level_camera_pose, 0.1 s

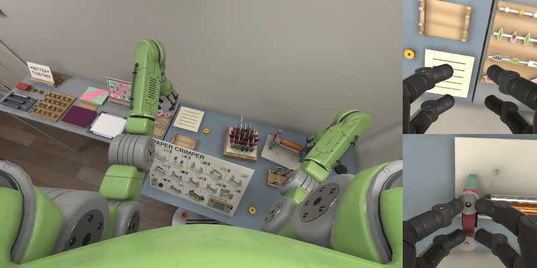R 531 727 304, 8 100 2, -92 7 39, 10, tips 19 -13 147, 18 13 146, -18 13 146, -18 -13 147. L -158 590 462, 0 100 0, -99 0 15, 34, tips 19 25 147, 18 -25 147, -18 -24 146, -18 25 147. Base. Head 0 62. Camera 855, 0 88 47, 100 0 0
R633682326508600502408507539010t500500500i500500500m500500500r500500500 L461648366500600500401500515034t500500500i500500500m500500500r500500500 B500500500 E500500

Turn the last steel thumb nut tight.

R635683325508600502441503581009t499500500i500498501 L461648366500600500401500515033r500499500
